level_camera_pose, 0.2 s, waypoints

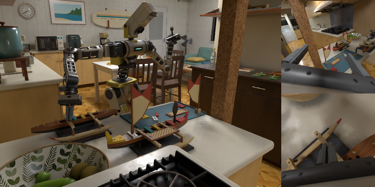R -364 419 944, 3 82 -57, -100 1 -5, 5. L 282 65 1700, 0 7 -100, -92 38 3, 110. Base. Camera 1276, 0 29 96, 100 0 0
R409605486503582443400501495005 L571516675500507400408538503110 B500500500

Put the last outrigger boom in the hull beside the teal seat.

R409605486503582443400501495000
